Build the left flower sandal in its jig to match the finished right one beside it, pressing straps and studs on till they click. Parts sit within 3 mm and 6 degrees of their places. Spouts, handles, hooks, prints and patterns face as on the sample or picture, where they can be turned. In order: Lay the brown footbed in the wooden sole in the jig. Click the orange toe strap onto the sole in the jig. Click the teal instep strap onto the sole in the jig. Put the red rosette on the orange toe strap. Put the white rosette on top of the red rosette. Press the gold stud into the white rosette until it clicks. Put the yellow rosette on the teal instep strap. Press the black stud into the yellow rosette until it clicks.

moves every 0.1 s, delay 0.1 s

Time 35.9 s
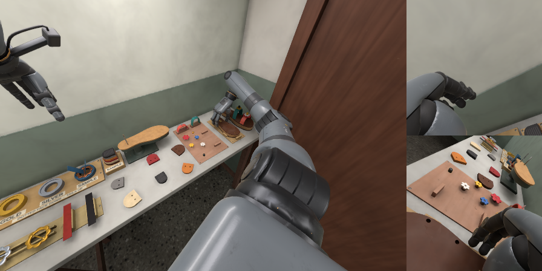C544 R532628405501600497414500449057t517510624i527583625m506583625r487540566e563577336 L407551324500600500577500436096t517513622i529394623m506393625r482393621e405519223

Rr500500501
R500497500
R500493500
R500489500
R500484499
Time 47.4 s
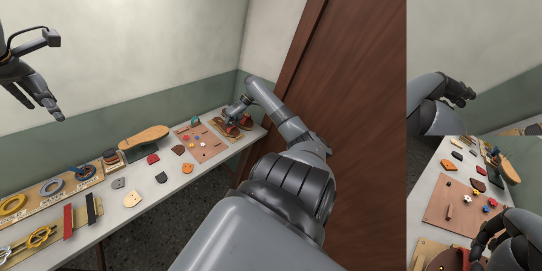C544 R543623390498600496403497475000t517535605i524552607m506545564r486543556e586584317 L407551324500600500577500436096t517513622i529394623m506393625r482393621e405519223

R493485502t500495501i501509501m500499504r500499504
R484484505500499500500t501497502m500500506r500499505
R472487510m500500506r500499505
R463490513501498500500i500501501m500500506r500499505
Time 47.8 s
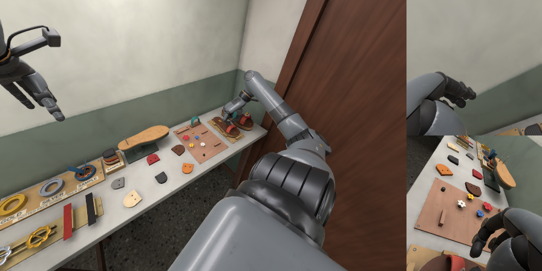C544 R539617392497600496404496474006t517530606i525562608m506545569r487542560e583582321 L407551324500600500577500436096t517513622i529394623m506393625r482393621e405519223

R457492515501497500500t500500501i500500501m500499505r500499505
R454493516501497500500r500499504
R452494516501498500500
R453494516501498500500m500500501
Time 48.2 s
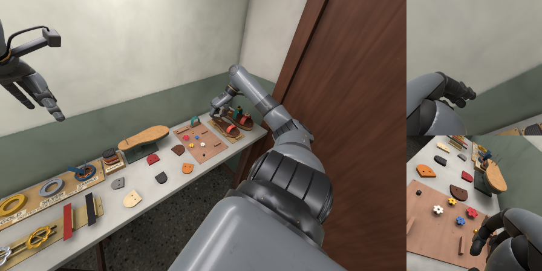C544 R520614399498600497405497470006t517530608i525562609m506544574r487540566e572580331 L407551324500600500577500436096t517513622i529394623m506393625r482393621e405519223

R453494516501498500500
R454494516501497500500
R461496514
R469499510501499501500
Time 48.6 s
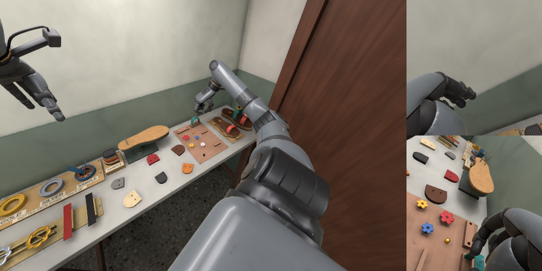C544 R503612405499600497406498467006t517530608i525562609m506544575r487540566e559578338 L407551324500600500577500436096t517513622i529394623m506393625r482393621e405519222

R481505506501499501500
R490509503
R497507501
R500503500501500500500
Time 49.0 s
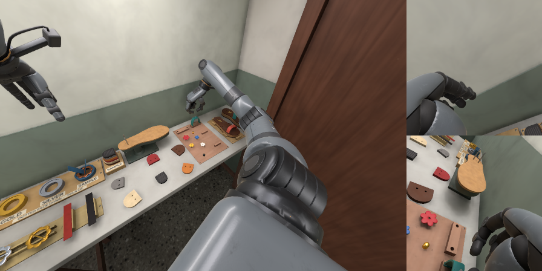C544 R493614408498600498406497465006t517530608i525562609m506544575r487540566e550578341 L407551324500600500577500436096t517513622i529394623m506393625r482393621e405519223

hold
R500500500
hold
R500501500
R500505499500499500500
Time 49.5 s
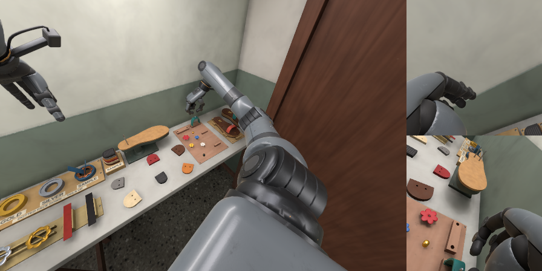C544 R493614408498600498406498465006t517530608i525562609m506544575r487540566e550578341 L407551324500600500577500436096t517513622i529394623m506393625r482393621e405519223

R500510499500498500500
R499513500
R499512500500499500500
R500509500
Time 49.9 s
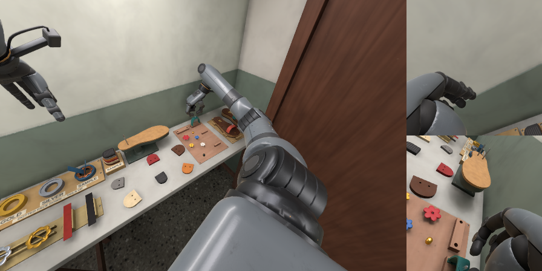C544 R493619408498600498407498464006t517530608i525562609m506544575r487540566e549579341 L407551324500600500577500436096t517513622i529394623m506393625r482393621e405519222

R500507500
hold
hold
Rt500503500i500497500
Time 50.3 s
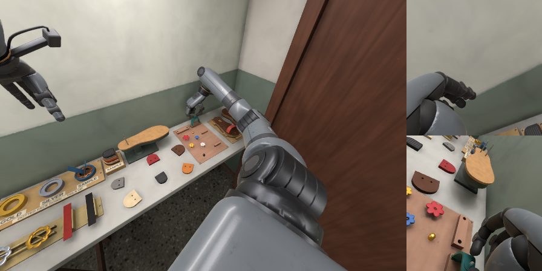C544 R493621408498600498407498463006t517530608i525562609m506544575r487540566e548580341 L407551324500600500577500436096t517513622i529394623m506393625r482393621e405519223

Rt500505500i500495500
Ri500495500
Rt500503500i500495500
Rt500502500i500495500
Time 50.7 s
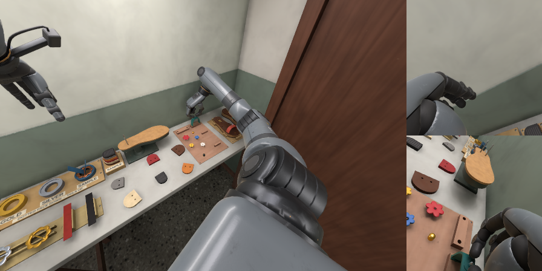C544 R493621408498600498407498463000t517535608i525557609m506544575r487540566e549580341 L407551324500600500577500436096t517513622i529394623m506393625r482393621e405519223

Rt500503500i500495500
Rt500503500i500495500
Rt500504500
Rt500500499i500499499
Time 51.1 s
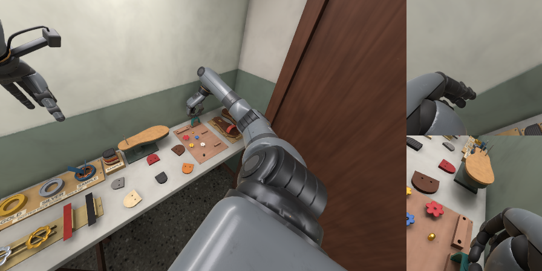C544 R493621408498600498407498463000t517537608i524552610m506544575r487540566e549580341 L407551324500600500577500436096t517513622i529394623m506393625r482393621e405519223

Rt501503498i500497498m500500498r500500499
Ri500497497m500500497r500500497
Rt501504498i500496498m500500497
Rm500500497r500500497
Rm500500497r500500497
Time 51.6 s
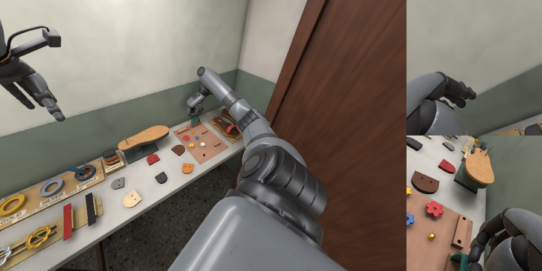C544 R493621408498600498407498463000t517537608i524551609m506544572r487540564e549580341 L407551324500600500577500436096t517513622i529394623m506393625r482393621e405519223

Rm500500497r500500497
Rm500500497r500500497
R501496500
R501490499m500500497r500501498
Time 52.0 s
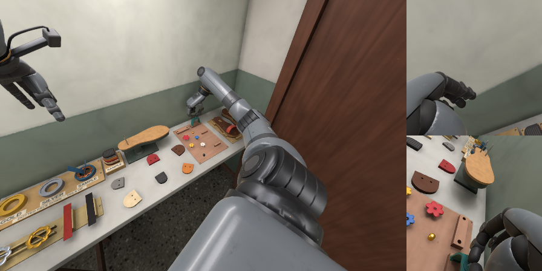C544 R493621408498600498407498463000t517537608i524551609m506544568r487540560e549580341 L407551324500600500577500436096t517513622i529394623m506393625r482393621e405519223

R504484499
R509482498
R522483496e521492497
R536486494
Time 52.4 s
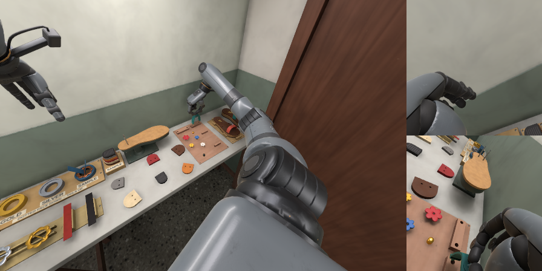C544 R496614407498600498407498463000t517537608i524551609m506544566r487541558e554577340 L407551324500600500577500436096t517513622i529394623m506393625r482393621e405519222

R547489492
R552492491
R554493490
R552493491
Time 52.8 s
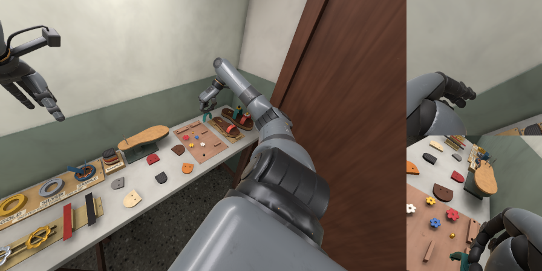C544 R516610404498600499407498463000t517537608i524551609m506544566r487541558e569575335 L407551324500600500577500436096t517513622i529394623m506393625r482393621e405519223

R545496492
R537499494
R524505496
R513509498
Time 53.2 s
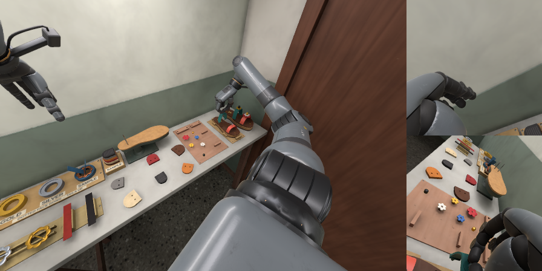C544 R534608401498600499407497463000t517537608i524551609m506544566r487541558e577574330 L407551324500600500577500436096t517513622i529394623m506393625r482393621e405519223

R505508499
hold
hold
hold
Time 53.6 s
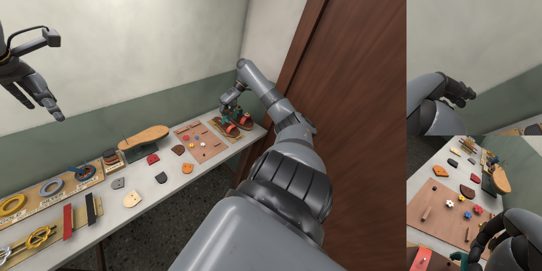C544 R536611401498600498407498463000t517537608i524551609m506544566r487541558e577575329 L407551324500600500577500436096t517513622i529394623m506393625r482393621e405519223

R499505499501506497500
R498510499502511495500
R499509499502509497500
R500506500
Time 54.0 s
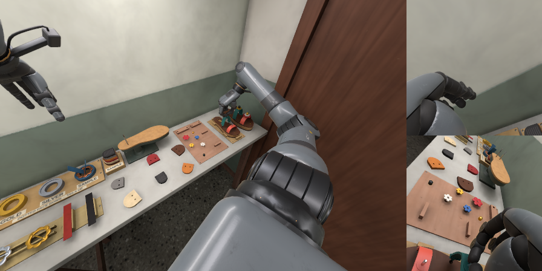C544 R536614401503600500404503474000t517537608i524551609m506544566r487541558e580577327 L407551324500600500577500436096t517513622i529394623m506393625r482393621e405519223

R499506500501501499500
R499506500
R500503499500500500500
hold
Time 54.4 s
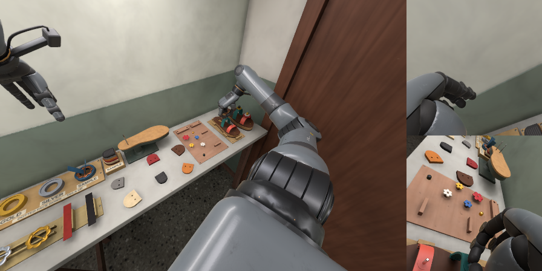C544 R536616400503600501403504474000t517537608i524551609m506544566r487541558e580578326 L407551324500600500577500436096t517513622i529394623m506393625r482393621e405519222

hold
hold
R500502500t502505497m500501499r500501499
R500504500t502507497i500495497
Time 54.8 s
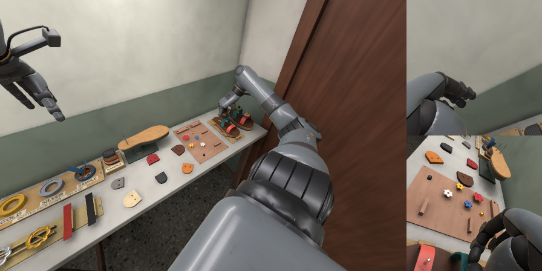C544 R536616400503600501403503474000t517537608i524551609m506544565r487541558e580578326 L407551324500600500577500436096t517513622i529394623m506393625r482393621e405519223

R500506500m500501499r500501499
R500507500i500494497m500500499r500501499
R500511500
R501513500m500500499
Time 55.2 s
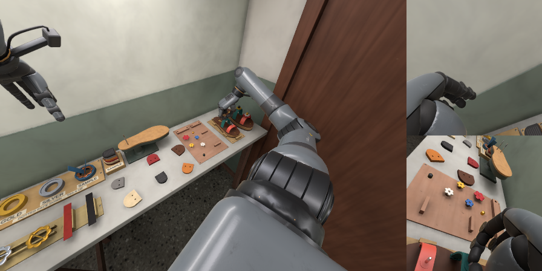C543 R536618401503600501403503474000t517537608i524551608m506545564r486543557e580579327 L407551324500600500577500436096t517513622i529394623m506393625r482393621e405519223

R501515500
R501517500
R501517500
hold
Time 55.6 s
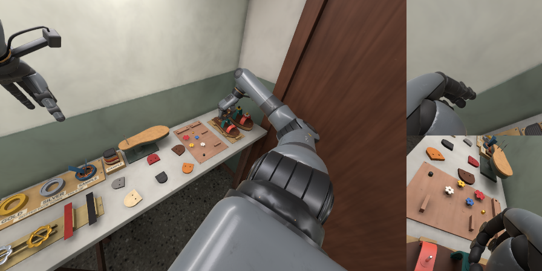C543 R536619402503600502403503474000t517536606i524550607m506545563r486543557e579579327 L407551324500600501577500436096t517513622i529394623m506393625r482393621e405520224

hold
R501512500t501504499i500497499
R501508500t500500501i500499500
R501504500t500499500i500501500
R501499500t500498500i500502500
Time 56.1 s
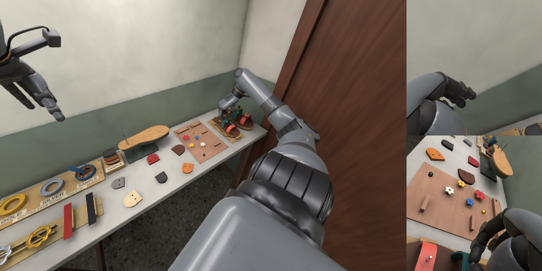C543 R536619401503600501403503474000t517535606i524550607m506545563r486543557e579579327 L407551324500600500577500436096t517513622i529394623m506393625r482393621e405519223

R501494500t500497501i500503501e503494500
R500489499t500496501i500504501
R497484498500499500500t500495501i501509501m500499504r500499504
R492482496t501498501i501508501m500500506r500499505
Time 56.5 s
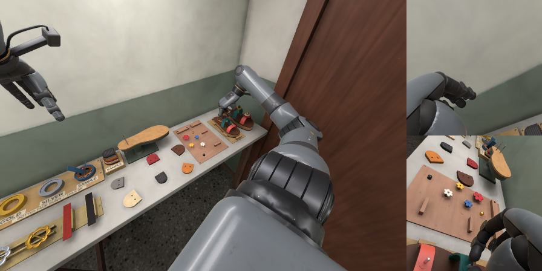C544 R535614400503600501404503474003t517531607i525556608m506545564r486543558e580576326 L407551324500600500577500436096t517513622i529394623m506393625r482393621e405519223

R481489493500498500500m500500506r500499505
R471498489500497500500t500499501i500504501m500500506r500499505
R462505485499496501500t500493501i501509501m500500505r500499504
R457508483499496501500t500489501i501512500m500499504r500499504
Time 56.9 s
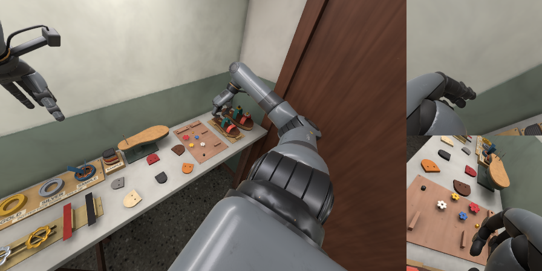C544 R524612396503600501405503470009t517528608i526564609m506544572r487541564e579578327 L407551324500600500577500436096t517513622i529394623m506393625r482393621e405519223

R455510482500496501500i501509500
R455511482500496501500t500495500m500500501
R455511482500496501500t500498499
R455511482500496501500
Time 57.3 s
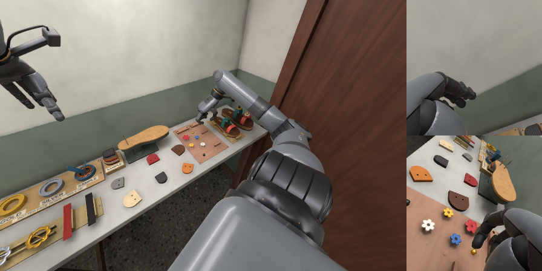C544 R507617389503600500406503465022t517520608i526573609m506544574r487540567e576581328 L407551324500600500577500436096t517513622i529394623m506393625r482393621e405519223

R455510482500496501500
R457510483499496501500e483506507
R462511485499497501500
R470511488500498501500
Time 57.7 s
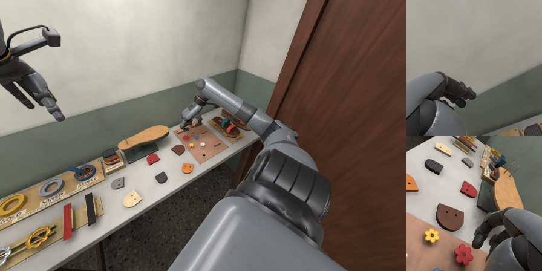C544 R488621382502600499409502459023t517519607i526573609m506544575r487540567e569584331 L407551324500600500577500436096t517513622i529394623m506393625r482393621e405519223

R481512492500498501500
R491512497
R498509499
hold
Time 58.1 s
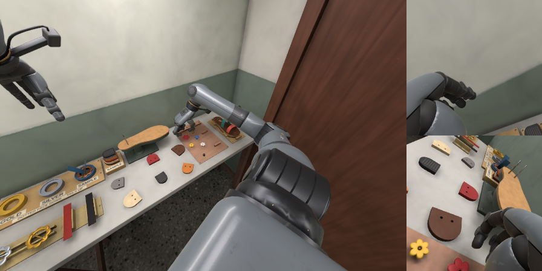C544 R481627379501600499409501458023t517519607i526573609m506544575r487540567e564587332 L407551324500600500577500436096t517513622i529394623m506393625r482393621e405519222

hold
hold
R500505500
R501511500
R501514500
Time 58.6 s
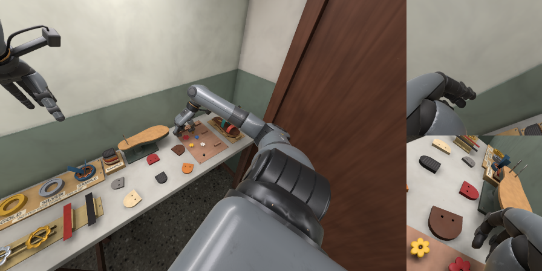C544 R481628379501600499410501457023t517519607i526573609m506544575r487540567e564588331 L407551324500600500577500436096t517513622i529394623m506393625r482393621e405519223

R500513500501500500500
R500511500
R500508500
hold
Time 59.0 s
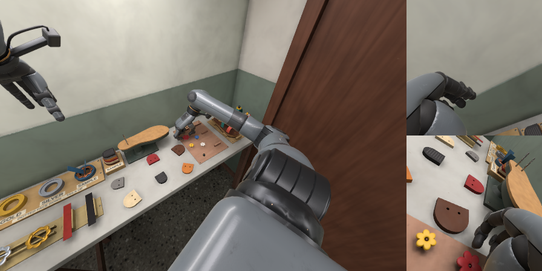C544 R481633379501600500410501457023t517519607i526573609m506544575r487540567e564590331 L407551324500600500577500436096t517513622i529394623m506393625r482393621e405519223

hold
Rt500503500i500497500
Rt500505500i500495500
Ri500495500
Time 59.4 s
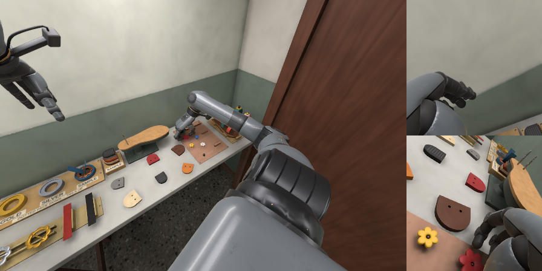C544 R481634379501600500410501457021t517520607i526572609m506544575r487540567e563590331 L407551324500600500577500436096t517513622i529394623m506393625r482393621e405519223

Rt500503500i500495500
Rt500502500i500495500
Rt500497500i500497500
Rt500499499i500499499r500500499
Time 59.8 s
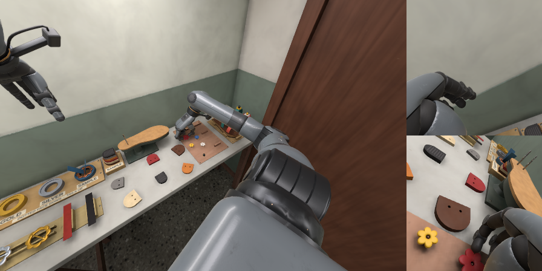C544 R481634379501600500410501457015t517524608i526566609m506544575r487540567e564590331 L407551324500600500577500436096t517513622i529394623m506393625r482393621e405519223

Rt500501499i500499499m500500497r500500497
Rt500503499i500498499
Rt500503500m500500497r500500497
Rm500500497r500500497
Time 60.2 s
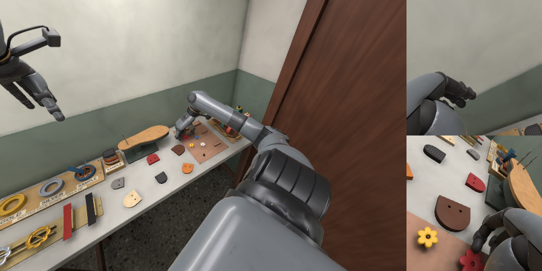C544 R481634379501600500410501457015t517524608i526566609m506544572r487541564e564590331 L407551324500600500577500436096t517513622i529394623m506393625r482393621e405519223

hold
hold
R500496500t501501499m500500499
R501491500
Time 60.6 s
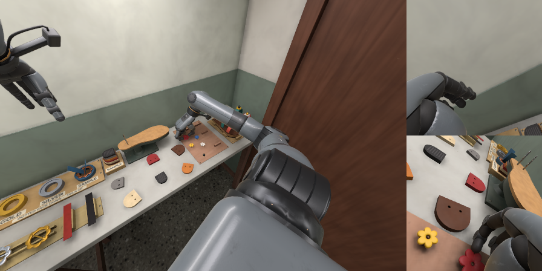C544 R481633379501600500410501457015t517524608i526566609m506544569r487540561e564590331 L407551324500600500577500436096t517513622i529394623m506393625r482393621e405519223

R505486500
R511484501
R524483504
R536483507
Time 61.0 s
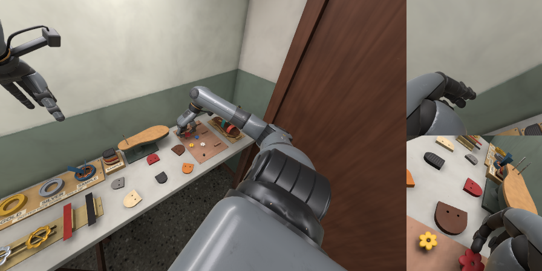C544 R487627380501600500409501458015t517524608i526566609m506544569r487540561e568587330 L407551324500600500577500436096t517513622i529394623m506393625r482393621e405519223

R545485508499499500500
R549485508i500496499r500501499
R550486509t501502499m500500499
R550486509m500500498r500501498
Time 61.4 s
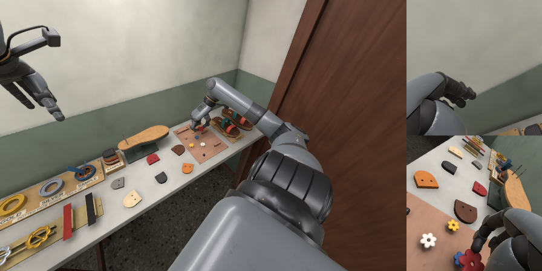C544 R507620384500600500410500457015t517524608i526566609m506544569r487541561e577583326 L407551324500600500577500436096t517513622i529394623m506393625r482393621e405519223

R549486509t501503499i500495498m500500497
R549487509t501503498m500500497r500501498
R549487509r500501498
R548487508m500501498r500501498
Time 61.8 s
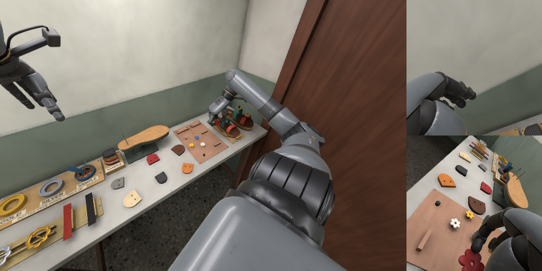C544 R525615387500600500410500457014t517524608i526566609m506544566r487542559e582580323 L407551324500600500577500436096t517513622i529394623m506393625r482393621e405519223

R541490507500499499500
R533494506e509484498
R521502504e508484499
R511507502t501501498i500496498e505490499
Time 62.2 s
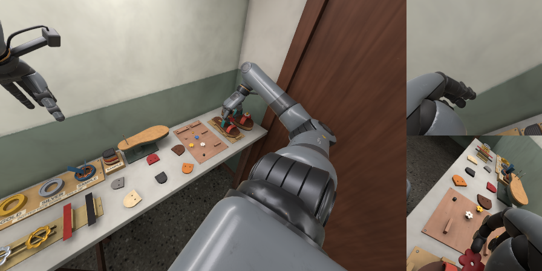C544 R542612390501600500410501456015t517524608i526566609m506545564r486543557e587574321 L407551324500600500577500436096t517513622i529394623m506393625r482393621e405519223

R504507501t500500499i500497499m500499502r500499501
Rm500499503r500499502
Rm500499503r500499503
Rm500500502
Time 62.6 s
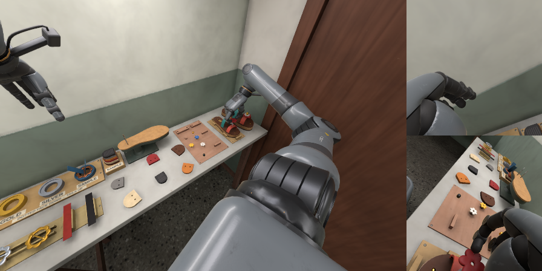C544 R543613390501600500410501456015t517524608i526566609m506544567r487542559e587573321 L407551324500600500577500436096t517513622i529394623m506393625r482393621e405519222

R500501499
R500506500498502500500
R501512500497504499500
R500513500497504499500
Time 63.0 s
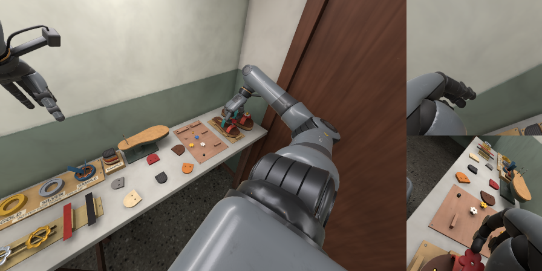C544 R543615390501600498409500458015t517524608i526566609m506544568r487542560e587574321 L407551324500600500577500436096t517513622i529394623m506393625r482393621e405519223

R500510500
R500507500499501500500
R500506500
R500505500
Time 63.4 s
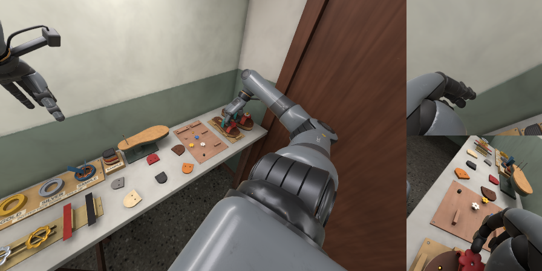C544 R544620390502600495408500461015t517524608i526566609m506544568r487542560e587575321 L407551324500600500577500436096t517513622i529394623m506393625r482393621e405519223

R500504500
R500504500
R500504500
R500503499
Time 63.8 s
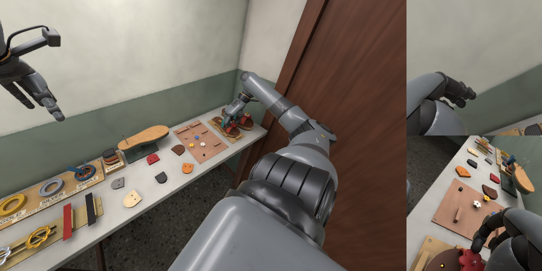C544 R544621390502600495408500461015t517524608i526566609m506544568r487542560e586576321 L407551324500600500577500436096t517513622i529394623m506393625r482393621e405519223

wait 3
Ri500499499
Rt500501500i500499500
Rt500499500i500501500
Rt500498500i500502500
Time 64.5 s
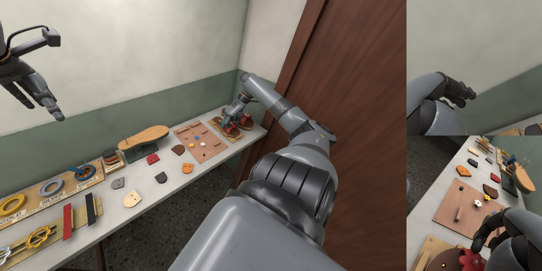C544 R544622390502600495408500461015t517524608i526566609m506544568r487542560e586576321 L407551324500600500577500436096t517513622i529394623m506393625r482393621e405519223

Rt500496500i500503500
Rt500494500i501507500m500500502r500499502
Rt500497500m500500504r500499504
Rm500500505r500499505
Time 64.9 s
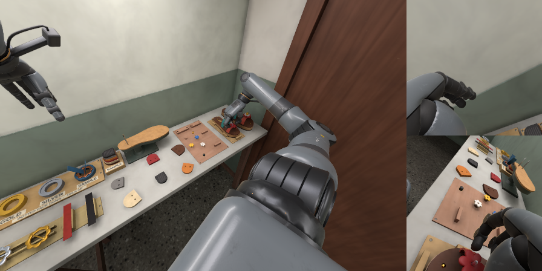C544 R544622390502600495408500461024t517518608i526572609m506544570r487541562e586576321 L407551324500600500577500436096t517513622i529394623m506393625r482393621e405519223

Rm500500505
Rr500500502
Rr500500501
Rr500500501
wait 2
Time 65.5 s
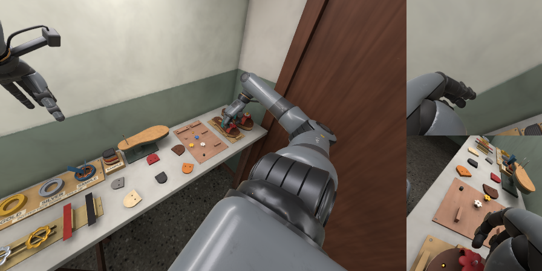C544 R544622390502600495408500461024t517519608i526574609m506544574r487540566e586576321 L407551324500600500577500436096t517513622i529394623m506393625r482393621e405519223

R500497500
R500492500
R498486499500498500500
R495482496500495500500
R487485492500491500500
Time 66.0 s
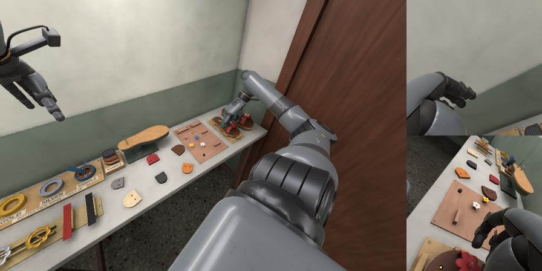C544 R543618390502600495409500459024t517519608i526574609m506544574r487540566e586575322 L407551324500600500577500436096t517513622i529394623m506393625r482393621e405519223

R477493486501488501500
R468501481501485501500t500505500i499495500e497501502
R464506478501484500500e495502504
R462508477501483501500e492504506
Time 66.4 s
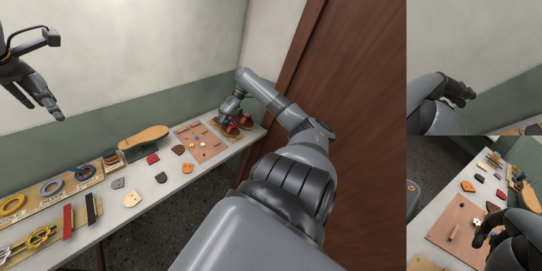C544 R534616385502600497417500445022t517520608i526573609m506544574r487540566e585575323 L407551324500600500577500436096t517513622i529394623m506393625r482393621e405519223

R462509477500483501500t501499500i500499499e490505507
R462508477500483501500t501501499i500497498m500500499r500500499
R462508477501483501500t500501500i500499500m500500501r500500501
R464509478501484501500t500501500i500498500m500499500r500500499
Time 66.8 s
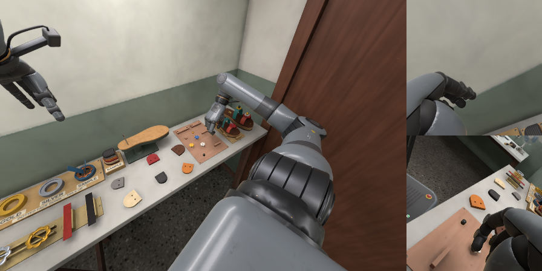C544 R516620374502600499436500423016t518523607i526567608m506544574r487540566e580577327 L407551324500600500577500436096t517513622i529394623m506393625r482393621e405519223

R468510480501485501500t500501500i500501501m500500501r500500501
R477511486501488501500
R487512492500492501500
R494510496
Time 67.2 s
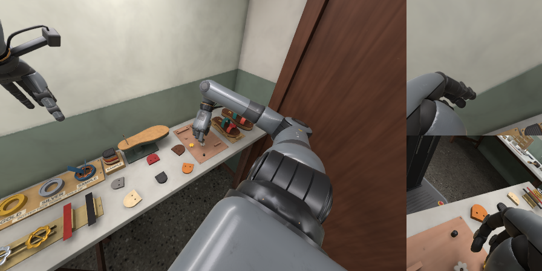C544 R505624367502600500451501413015t518524607i526568609m506544575r487540567e575580329 L407551324500600500577500436096t517513622i529394623m506393625r482393621e405519223

R499505499
R500502500500500500500
R500500500
hold
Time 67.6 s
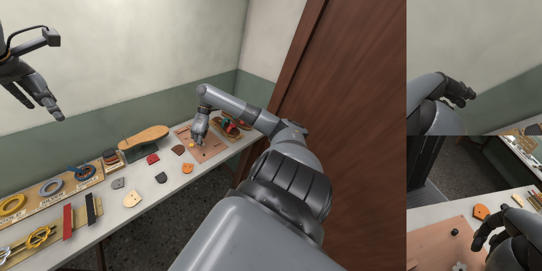C544 R503626366501600500454500411015t518525607i526568609m506544575r487540567e574581329 L407551324500600500577500436096t517513622i529394623m506393625r482393621e405519223

R501503500
R501509500
R501513500501499500500
R500513500
